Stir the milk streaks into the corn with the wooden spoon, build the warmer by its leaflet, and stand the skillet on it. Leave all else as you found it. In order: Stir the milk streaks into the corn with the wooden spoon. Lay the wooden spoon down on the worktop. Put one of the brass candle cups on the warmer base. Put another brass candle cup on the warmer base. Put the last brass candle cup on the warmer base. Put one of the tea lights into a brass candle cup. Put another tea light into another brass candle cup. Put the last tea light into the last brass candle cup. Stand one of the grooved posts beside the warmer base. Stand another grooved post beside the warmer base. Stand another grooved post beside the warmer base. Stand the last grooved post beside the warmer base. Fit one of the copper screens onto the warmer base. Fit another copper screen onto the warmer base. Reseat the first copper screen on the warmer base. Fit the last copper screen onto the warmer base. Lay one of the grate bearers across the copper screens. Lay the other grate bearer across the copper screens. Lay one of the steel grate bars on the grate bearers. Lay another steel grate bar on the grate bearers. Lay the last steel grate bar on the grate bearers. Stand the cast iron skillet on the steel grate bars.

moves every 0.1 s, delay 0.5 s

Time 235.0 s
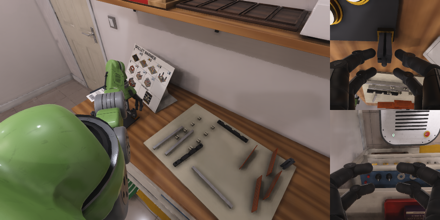C546 R561704229501600500422500563034t519475630i518525631m482525631r482475630e518629166 L459653406530592474563501578030t519523646i518477647m482478647r482523646e456588346 E539546

L537498494512531504500
L537499494512532504500
L536499494512532505500
L534501494511531505500
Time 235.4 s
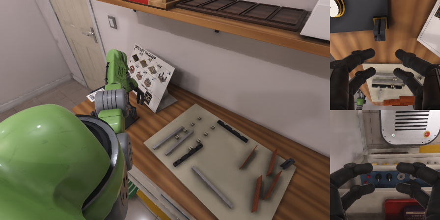C546 R562705229501600500422500563034t519475630i518525631m482525631r482475630e519629166 L465644405524595478576496565032t519524646i518476647m482476647r482524646e463589341 E539546

L532504494509528505500
L524507495506521504500
L515509497504513502500
L507506498
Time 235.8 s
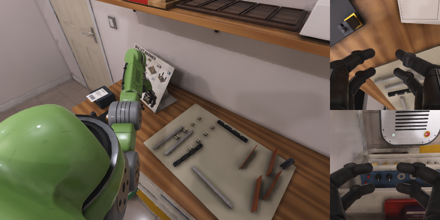C546 R561705229501600500422500563034t519475630i518525631m482525631r482475630e518629166 L480644403509599489597493523032t519524646i518476647m482476647r482524646e474593333 E539546

L501502498501501500500
hold
L499499499500500500500
L500498499
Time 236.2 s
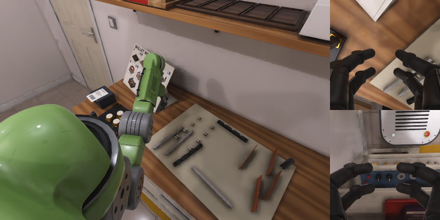C546 R561705229501600500422500563034t519475630i518525631m482525631r482475630e518629166 L492646402500600499599500486032t519524646i518476647m482476647r482524646e480597328 E539546

B500500499
B499501490
B497504474
B495507457
